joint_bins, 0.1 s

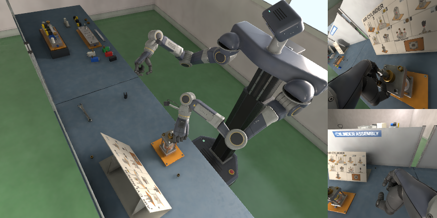R joints 77 56 -42 88 80 -88 14, 485 -402 312, 11 60 -79, 98 -18 0, 9, tips 18 30 106, 18 64 108, 7 43 74, -10 40 66, -21 39 60. L joints -10 63 -73 70 25 -111 111, 498 -45 146, -1 0 -100, -72 -69 0, 9, tips 17 -30 106, 18 -64 108, 6 -43 74, -10 -40 66, -21 -39 60. Torso joints 641. Base. Camera 999 371 1122, -44 -48 -76, -82 57 11

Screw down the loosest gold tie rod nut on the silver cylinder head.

128 128 128 128 128 128 128 24 128 128 128 128 128 128 128 128 128 128 128 128 128 128 128 134 124 126 139 126 123 129 22 128 128 128 128 128 128 128 128 128 128 128 128 128 128 128 128 128 128 128
